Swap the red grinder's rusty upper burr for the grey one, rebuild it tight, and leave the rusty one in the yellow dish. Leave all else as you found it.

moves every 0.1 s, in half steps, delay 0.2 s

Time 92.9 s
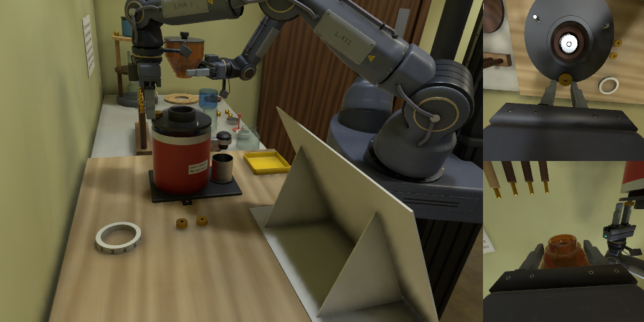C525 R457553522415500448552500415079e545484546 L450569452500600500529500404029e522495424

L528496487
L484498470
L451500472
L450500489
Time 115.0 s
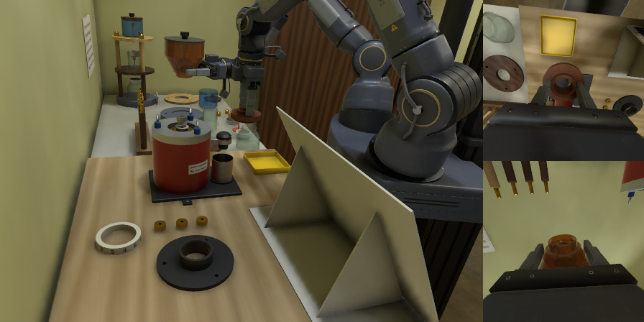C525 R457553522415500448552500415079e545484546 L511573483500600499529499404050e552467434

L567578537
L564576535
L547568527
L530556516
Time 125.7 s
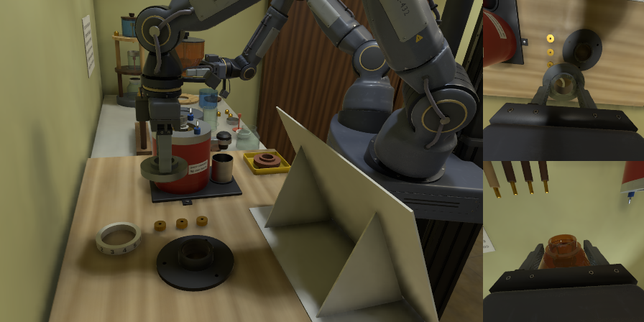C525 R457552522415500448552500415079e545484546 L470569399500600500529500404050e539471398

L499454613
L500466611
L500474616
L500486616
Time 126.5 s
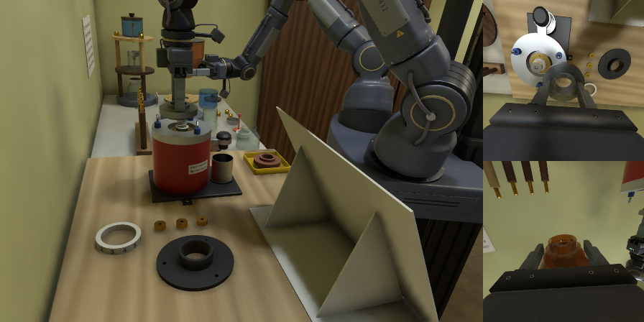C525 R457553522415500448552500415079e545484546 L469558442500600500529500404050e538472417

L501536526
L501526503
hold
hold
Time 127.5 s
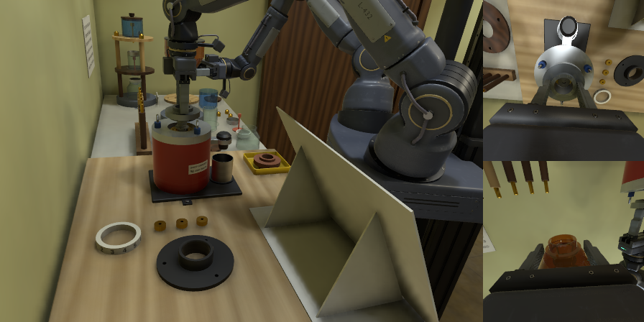C525 R457553522415500448552500415079e545484546 L468565457500600500528500404050e535477426

hold
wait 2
L501500498
L501504498
L501508498
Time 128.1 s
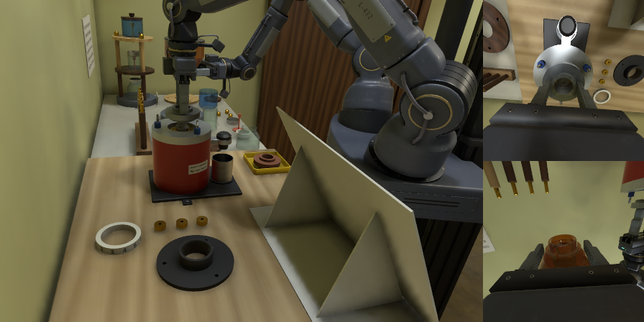C525 R457553522415500448552500415079e545484546 L468565457500600500528500404050e535477425

L501508498
L501510498
L501510496
L503508497
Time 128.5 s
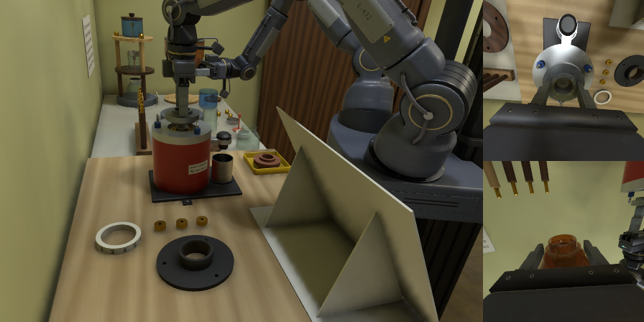C525 R457553522415500448552500415079e545484546 L468567457500600500528500404050e535478426

L503508499
L503508499
L503508499
L501508498500500500500
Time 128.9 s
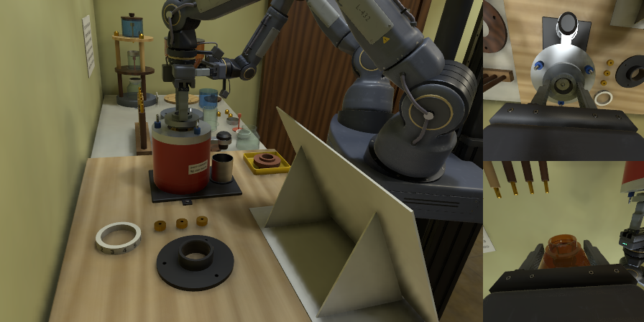C525 R457552522415500448552500415079e545484546 L468570457500600500528500404050e534479426

L503508499
L503506497
hold
hold
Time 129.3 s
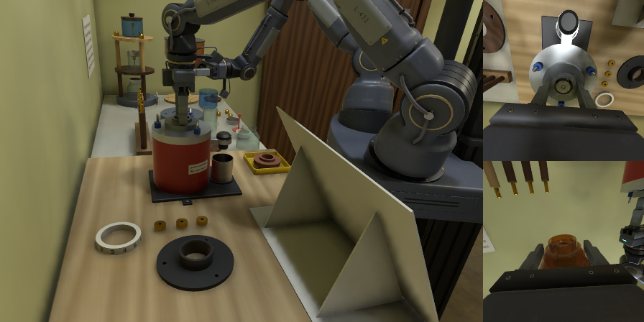C525 R457553522415500448552500415079e545484546 L468572457500600500528500404050e533480426

hold
L501498498500500500513
hold
hold
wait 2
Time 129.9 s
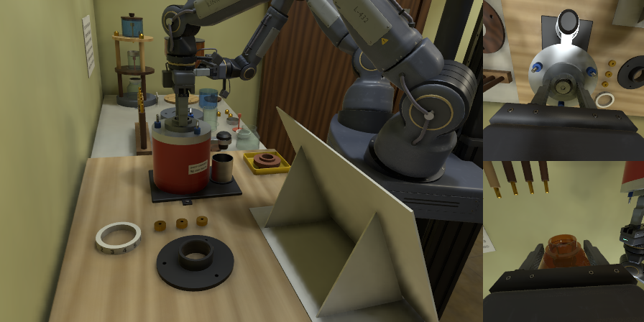C525 R457552522415500448552500415079e545484546 L468572457500600500528500404050e533480426

hold
hold
hold
L505472493
L507446481500500500527
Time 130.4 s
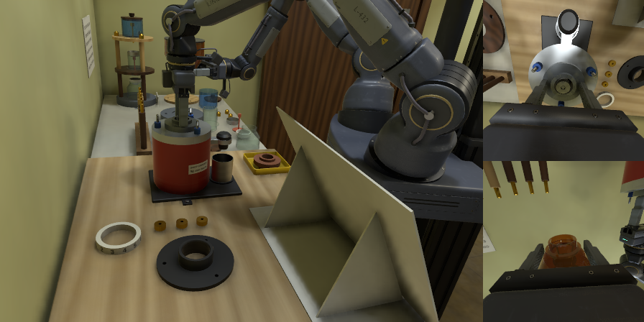C525 R457553522415500448552500415079e545484546 L468572457500600500528500404063e533480426

L514448447
L524470411
L528490389e526462444
L529496380
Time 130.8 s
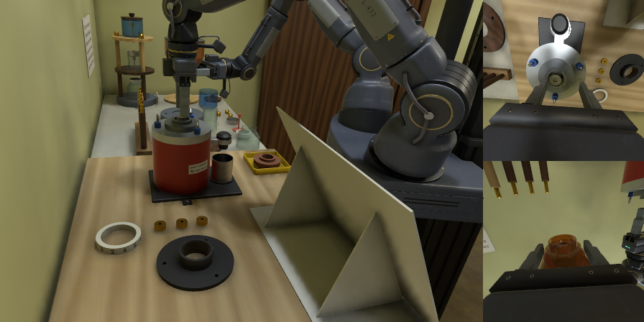C525 R457552522415500448552500415079e545484546 L470564450500600500528500404063e536476423

L530508383
L530522383
L529546393
L526564401
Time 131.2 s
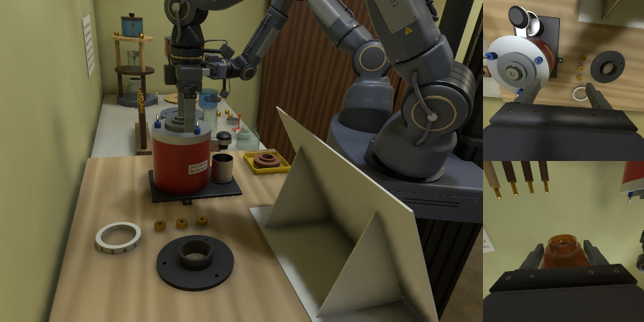C525 R457552522415500448552500415079e545484546 L475565427500600500528500404090e542468410

L525576409
L523580412
L522582414
L522582414
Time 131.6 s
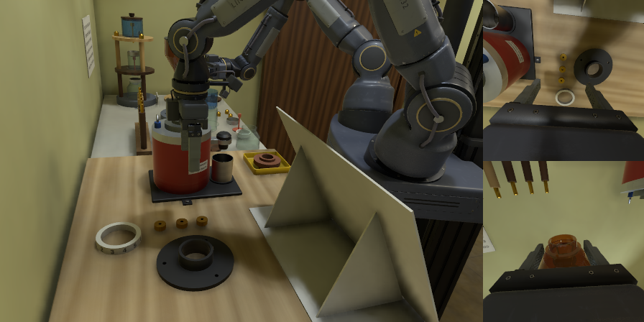C525 R457553522415500448552500415079e545484546 L480578407500600500528500404090e541468401

L522582414
L523580419
L520572433
L514560452
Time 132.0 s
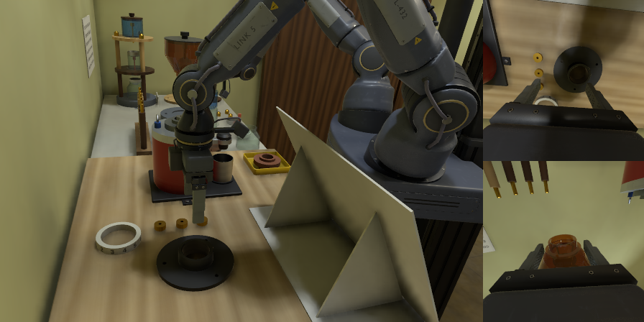C525 R457552522415500448552500415079e545484546 L484595390500600500528500404090e535475392

L507532477
hold
hold
L500498500
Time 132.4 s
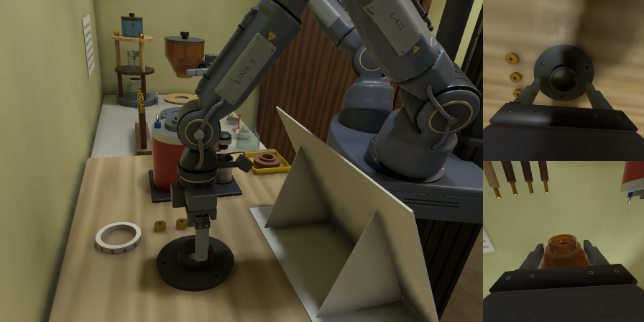C525 R457552522415500448552500415079e545484546 L487606381500600500529500404090e531482386

L500502500
L503518499
L503536499
L503544499
L502542501
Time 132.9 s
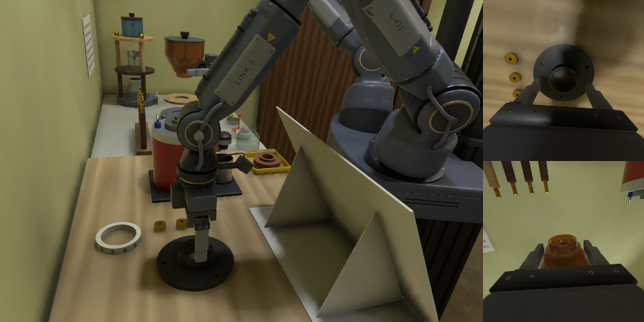C525 R457552522415500448552500415079e545484546 L487607381500600500528500404090e530482386

L502524501
hold
hold
L501498498500502500467
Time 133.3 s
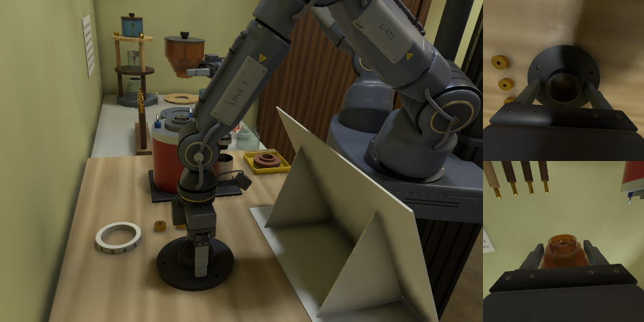C525 R457553522415500448552500415079e545484546 L487615381500600500528500404090e526488386

hold
L503500499500500500500
hold
hold
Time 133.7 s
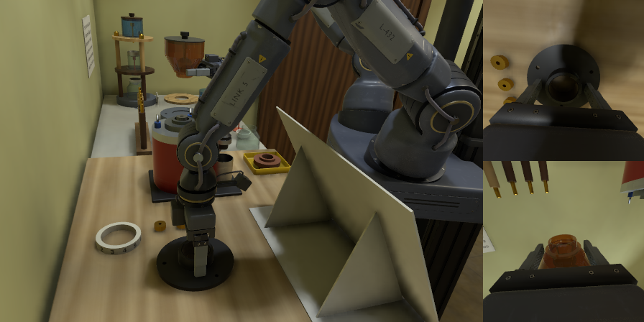C525 R457552522415500448552500415079e545484546 L487615381500600500528500404079e526488386

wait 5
L501498503
hold
hold
hold
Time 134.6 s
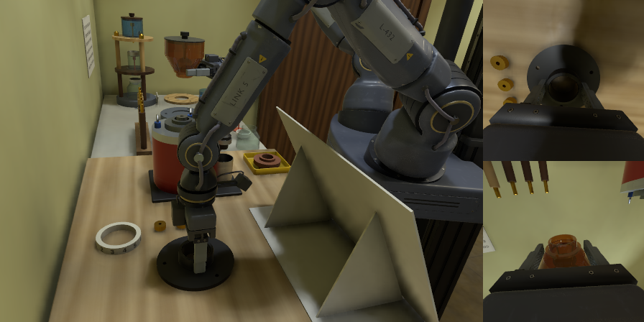C525 R457552522415500448552500415079e545484546 L487615381500600500528500404067e526488386

L501472503
L498444510
L493420529
L490410548
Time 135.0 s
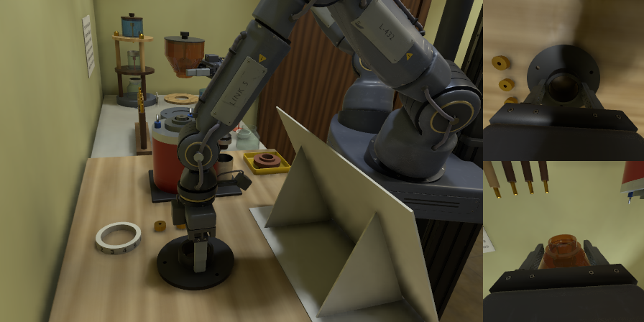C525 R457553522415500448552500415079e545484546 L486612382500600500528500404067e528484387

L487404561
L485404567
L484404569
L485404567
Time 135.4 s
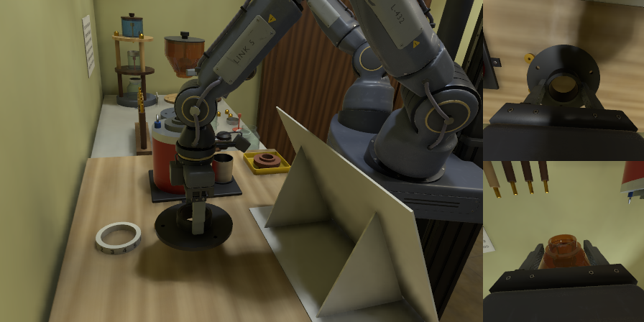C525 R457552522415500448552500415079e545484546 L484594392500600500528500404067e536474394

L487406566
L484404569
L484414573
L482422581
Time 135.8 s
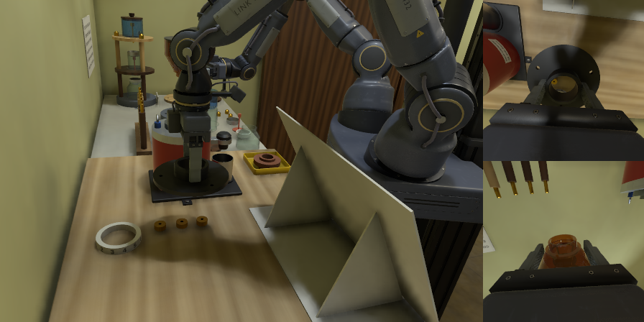C525 R457552522415500448552500415079e545484546 L481575406500600500528500404067e543467400

L479444593
L475464604
L474482610
L475490615
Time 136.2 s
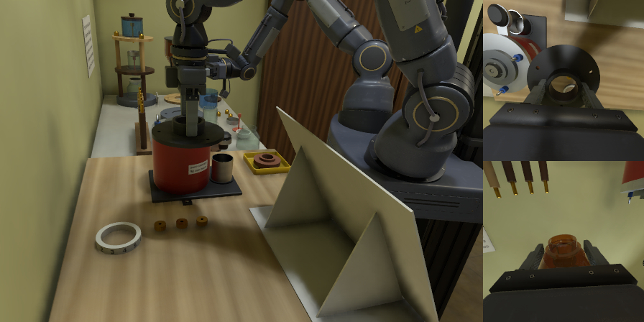C525 R457552522415500448552500415079e545484546 L477562421500600500528500404067e545466405

L476494613
L476496606
L481506587
L488516558
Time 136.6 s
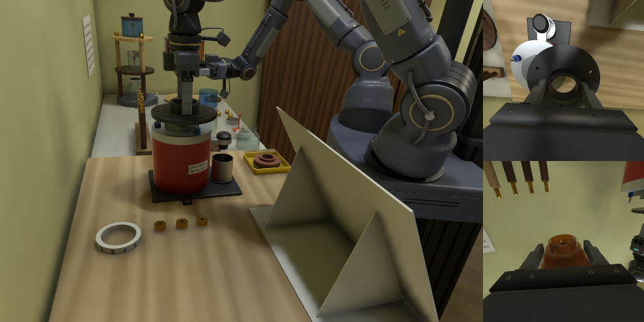C525 R457553522415500448552500415079e545484546 L471559444500600500528499404067e540471418

L494514526
L499504508502498501500
hold
hold
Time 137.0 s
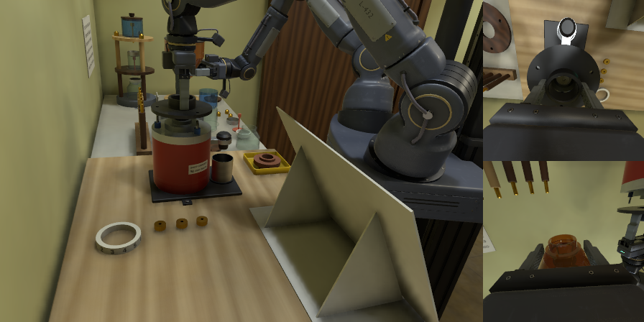C525 R457553522415500448552500415079e545484546 L468562457500600500528500404067e536477426

L501498496
hold
L502498494
hold
hold
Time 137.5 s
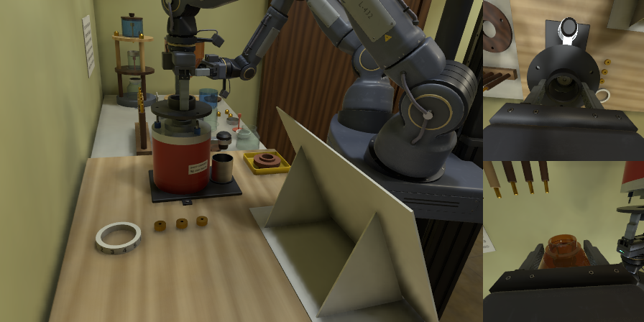C525 R457553522415500448552500415079e545484546 L468562457500600500529500404067e536477426

L501496496
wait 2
L503500497
L503504497
L501508496
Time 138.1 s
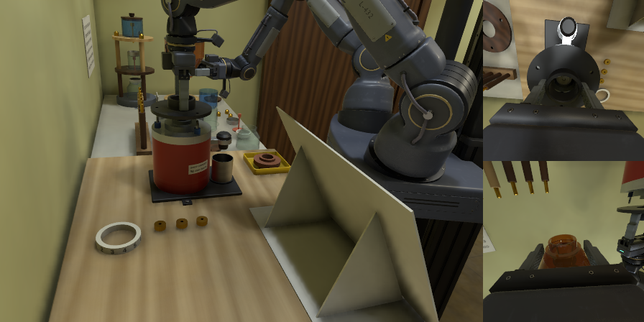C525 R457553522415500448552500415079e545484546 L468562457500600500529500404067e536477426

L501510496
L501510496
L503508499499500502500
L503508499
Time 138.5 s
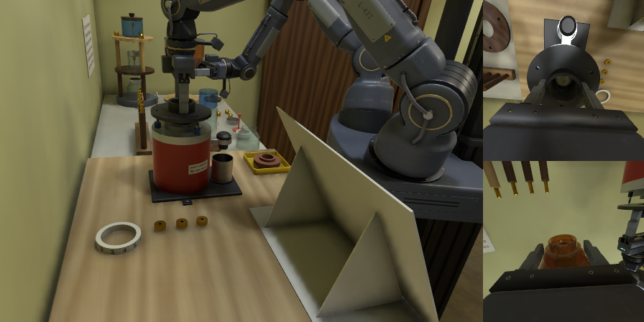C525 R457553522415500448552500415079e545484546 L468564457500600500529500404067e535477426

L503508497498494499500
L503508497500498500500
L501508496500506500500
L501508496
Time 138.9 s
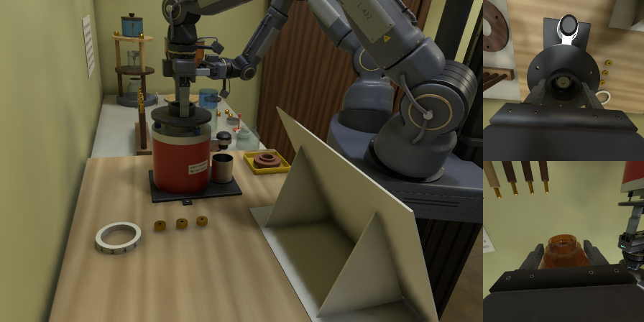C525 R457552522415500448552500415079e545484546 L468566457500600500530500405067e535478426

L501506498500496500500
L501504498
L501504498499502502500
L501502496500506500500
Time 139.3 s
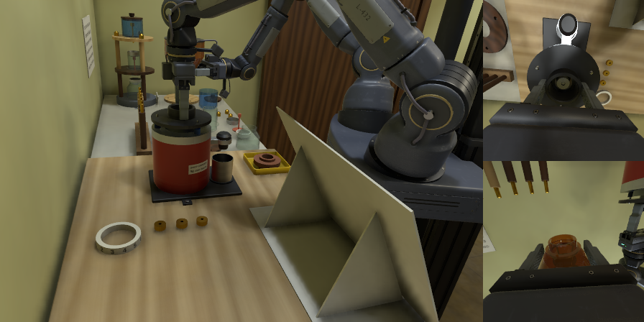C525 R457552522415500448552500415079e545484546 L468568457500600500530500404067e534479426

L503502497500502500500
L501502496500498500500
hold
hold
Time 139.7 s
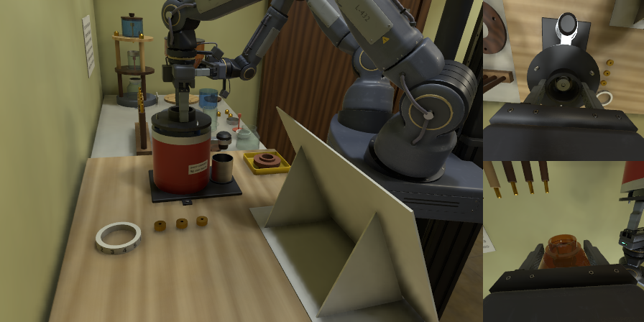C525 R457553522415500448552500415079e545484546 L468569457500600500528499404067e534479427

hold
L503500497500500500514
hold
hold
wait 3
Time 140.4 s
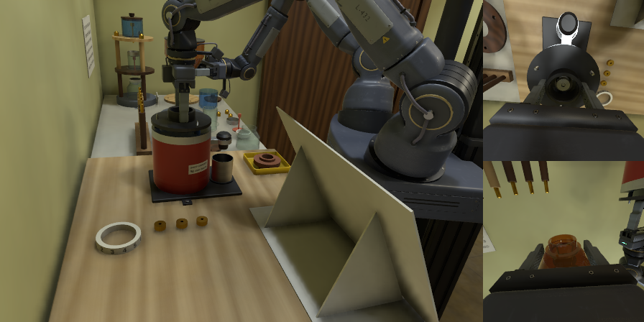C525 R457552522415500448552500415079e545484546 L468569457500600500529500404074e534479427

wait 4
L503496499
hold
hold
hold
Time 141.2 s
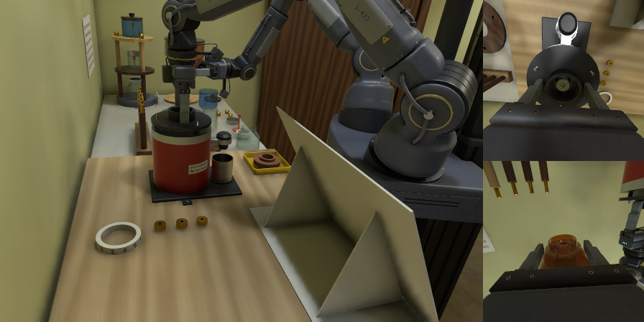C525 R457553522415500448552500415079e545484546 L468569457500600499529499404081e534479427

L503474499
L502452494500500500460
L500446468
L497460435
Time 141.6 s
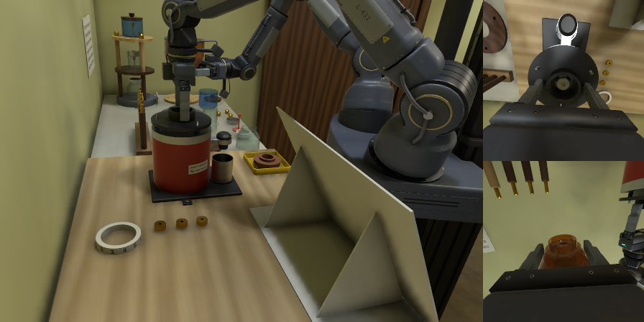C525 R457553522415500448552500415079e545484546 L468566457500600500529500404081e534479427

L493478403
L492494392
L494506388
L493514390
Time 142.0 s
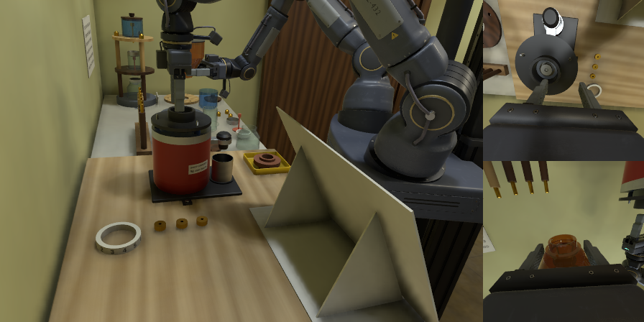C525 R457552522415500448552500415079e545484546 L467560440500600499529499404047e537473417

L493536401
L494560410
L498582428
L499594442
